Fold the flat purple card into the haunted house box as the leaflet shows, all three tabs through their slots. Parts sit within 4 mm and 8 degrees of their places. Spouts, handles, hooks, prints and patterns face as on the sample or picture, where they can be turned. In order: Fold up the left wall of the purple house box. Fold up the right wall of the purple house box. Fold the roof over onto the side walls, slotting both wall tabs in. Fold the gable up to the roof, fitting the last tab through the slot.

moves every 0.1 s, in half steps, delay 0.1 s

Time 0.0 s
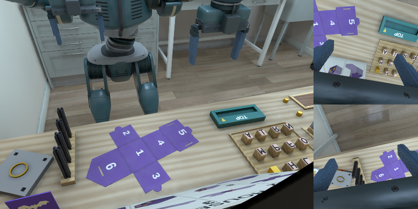C540 R444568401501600500596499527110e370527396 L536567375499600499596501527110e568530441

hold
B505500500
B518500500
B534500500
B542500500
B541500500
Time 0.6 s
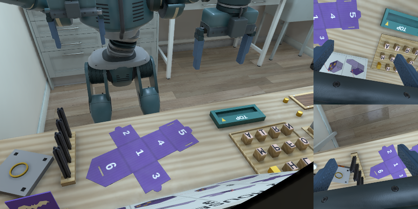C540 R447568392501600499596499527110e372526389 L539567366499600499596501527110e571530434

B530500500
hold
hold
hold
hold
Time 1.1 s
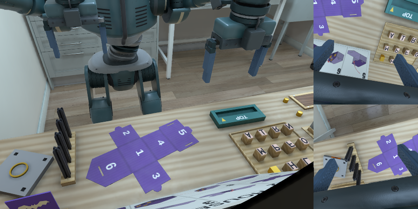C540 R449568382501600500596499527110e376527377 L541567356499600499596501527110e574530422

hold
hold
hold
R504506495500506500497 L492506501502492504466
R508514491500512500500 L482514500503482508500
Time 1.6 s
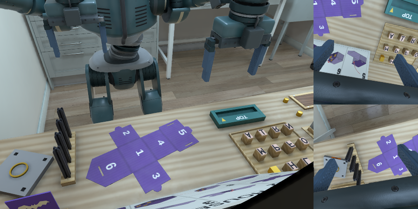C540 R450568382501600500597499526110e376527377 L541567356499600500596501528110e574530422

R513520488499518502500 L473520500504474511500
R515522486497522500500 L467524501505470512500
R517526483498524499500 L465528501505468512500
R520530480498524499500 L459532501504468514500
R520534480497524500500 L456534502505466515500
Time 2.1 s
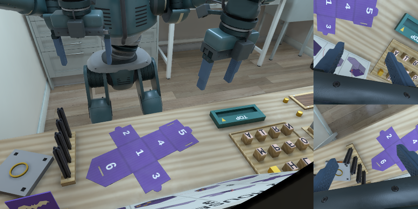C540 R453574378501600499600500507107e379528375 L533574356488599502585509552076e574533421

R520538480497524500500 L456538502505466515500
R521540479500524500500 L456540502505468512500
R523542477500524500500 L455542500507468514500
R523542477497524500500e523510488 L455544500505468515500
R521544479497524500500e522508490 L455546500504468514500
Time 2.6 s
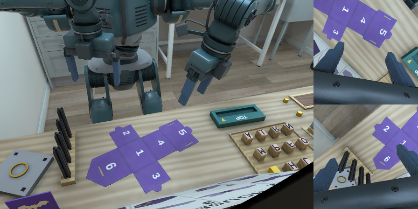C540 R459585372499600498599500484107e384531372 L520585356473596502562516577076e574539419

R520546480498522499500e522512490 L457546500504468514500
R520548480498522499500 L459546499505468515500
R519546482497524500500 L462546498505468515500e504522501
R516546485497524500500 L464546498504466514500e503520500
R515546486498522499500 L469546499505466512500e504524501
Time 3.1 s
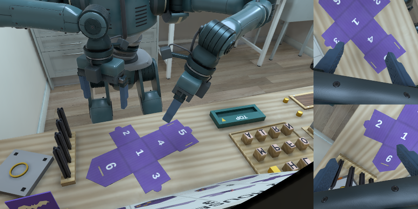C540 R465598366499600496592500462107e391535368 L509598356461592496533518593076e575546419

R515546486498522499500 L472546499505468515500e506522505
R512546489497524500500 L474544499505468515500e506520505
R511544491497524500500 L477542499505468512500e506524505
R508538491498524499500 L481538497504468514500
R507542492500524500500 L483542498505468515500
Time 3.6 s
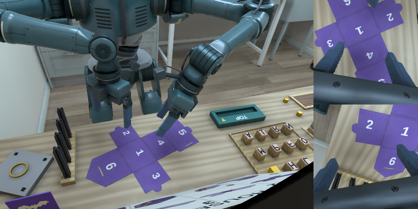C540 R468611363498600495581499442107e396540366 L502610356452587487500515599076e577552420

R507536492497522500500 L487534497504468514500
R504536495497522500500 L491534498505468512500
R503532497498524499500 L493530496507466514500
R501530498498524499500 L494528498505468515500
R500526500499524502500 L497524497504468514500
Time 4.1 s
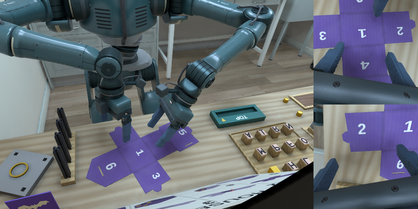C540 R469621361497600494566498425107e399546365 L499619355446581475468507594076e578558422

R502522501499522502500 L497522497505468512500
R501516498498518499500 L498516496504476511500
R500514497498512499500 L498512499502484507500
L500508500
L500502500500498500500
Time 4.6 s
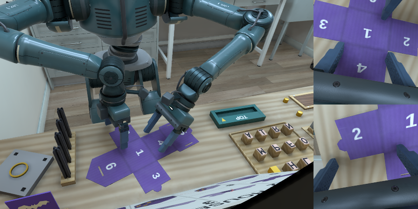C540 R470626361496600494553497415107e401549365 L498624354445576466447500585076e580561424

hold
hold
L504514501502500501500
L509528502502498501500
R500500500502502501500 L506526502
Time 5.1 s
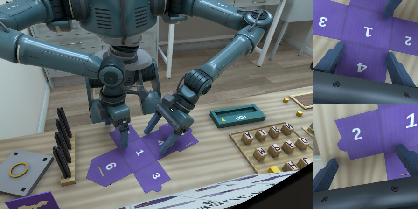C540 R470626361496600494553497415107e401549365 L499626354445576466447499585076e580562424

R502500501 L503516503
R509502508500500500500 L508512509e505498507
R519502511 L517512520e512496516
R528502517 L529512533e520494526
R534502522e533500499 L534512540e525496535
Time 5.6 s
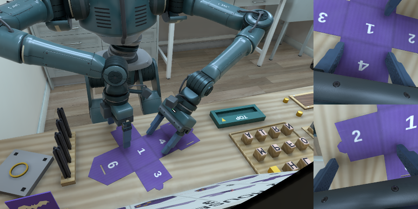C540 R472626363495600494553497415107e403549364 L501628356445575465446500584076e581562426

R531500519e533494499 L531512535
R524500513 L522512527
R512502505 L512512516
hold
R500500500
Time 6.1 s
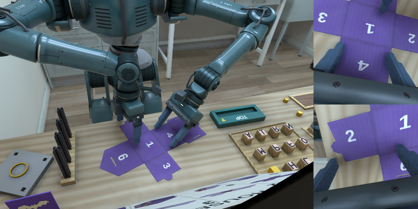C540 R478626366495600494553497415107e410549364 L507628362445575464446500584076e586562433

hold
R500502500
R500512494 L503514503
R498520490501498498500 L500518500
R503518487 L500520500
R506510484 L500522500
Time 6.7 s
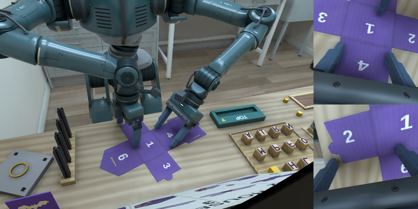C540 R478629365496600494553497415107e410551364 L507628362445575464446500584076e586562433

R508500488
R504492493
R500492500
R496500505498502499500
R499508502
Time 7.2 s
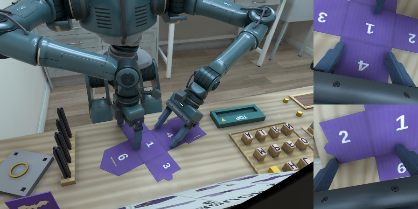C540 R479628364496600494553497415107e410550364 L507628362445575464446500584076e586562433

R502510494
R505504491
R506496490
R506488490
R506478490
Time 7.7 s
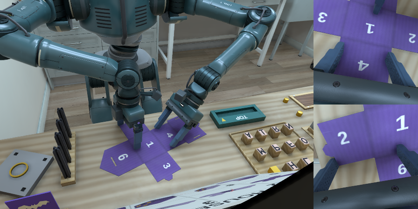C540 R479629364496600495553498415108e411551364 L507628362445575464446500584076e586562433

R506472490500500497500
R508470488501500496500
R510468485502500494500
R513468479504500493500
R517470475502500491500
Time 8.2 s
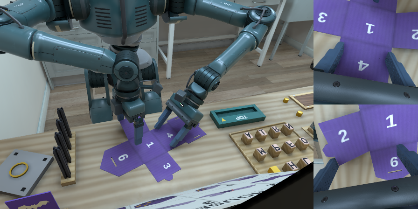C540 R480621362498600497553498415107e409548364 L507628362445575464445500584076e586562433

R519474469501502493500
R526484459
R531496450
R536502444500500500500
R537502442
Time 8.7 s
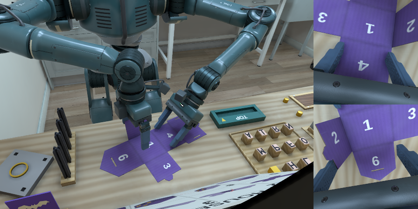C540 R486616352502600498553497415107e412547364 L507628362445575464445500584076e586562433

R538502441502500501500
R537500442503500503500
R533500447504500501500
R527506457503500503500
R518524470500500506500
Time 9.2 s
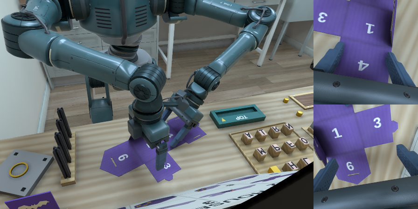C540 R496616337500600501553501415107e427551366 L507628362445575464445500584076e586562433

R509542484496500507500
R501548496496500507500
R496544505495498506500
R496528505496500505500
hold
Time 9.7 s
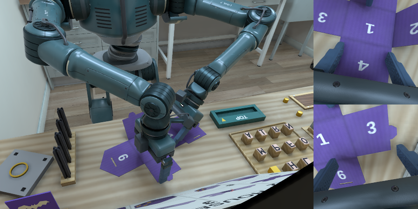C540 R497626335493600498553502415107e435557368 L507628362445575464445500584076e586562433

R501502498500500500500
hold
hold
hold
R500502497
R500504497
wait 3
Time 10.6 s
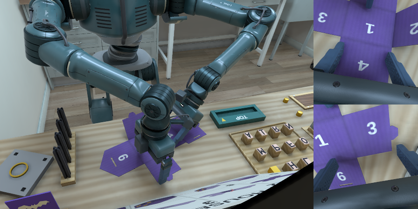C540 R497626335493600498553502415107e435557368 L507628362445575464446500584076e586562433

R500512497
R500522500
R496520505
R494510510
R493500508502500501500
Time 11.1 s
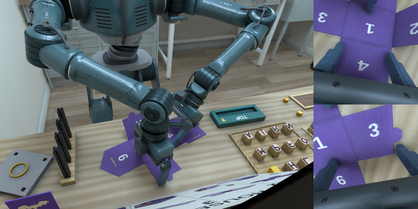C540 R496629336494600498553502415107e435558368 L507628362445575464446500584076e586562433

R496496505
R501496498 L502522501
R505500494
R504506495
R499510502
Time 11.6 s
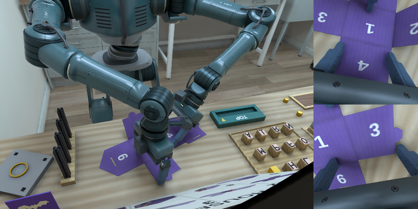C540 R496629336493600499553502415107e434558368 L506628362445575465446500584076e586562433

R495506506
R493498508
R495490506
R496482507
R496476507503500500500
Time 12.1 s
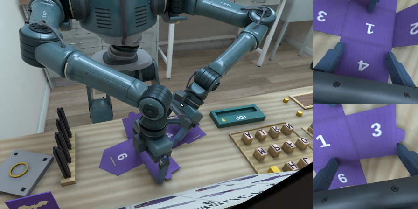C540 R496627337494600498553501415108e433557367 L506628362444575465447500585076e586562433

R495472509506498500500
R492468512511498499500
R490464518518500500500
R486462522524500505500
R485464527525500511500
